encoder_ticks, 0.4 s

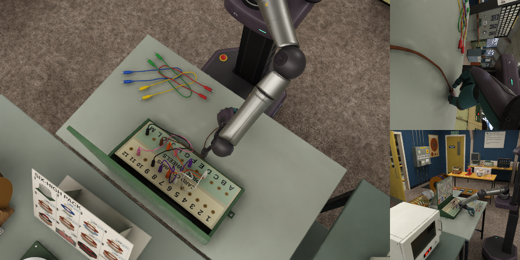R joints -46 88 -46 62 41 101 102, 420 175 834, -58 30 -76, -47 -88 0, 10, tips 15 29 125, 15 65 125, 6 44 74, -10 40 66, -21 39 59. Torso joints 789. Base. Camera 912 356 2192, -25 -20 -95, -60 80 -1
1529,3054,1528,2758,2520,3196,3213,10,15,29,125,15,65,125,6,44,74,-10,40,66,-21,39,59,789,0,0,2048

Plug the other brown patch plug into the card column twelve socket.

1529,3055,1528,2757,2520,3196,3214,2,15,34,124,16,60,125,6,44,74,-10,40,66,-21,39,60,789,0,0,2048
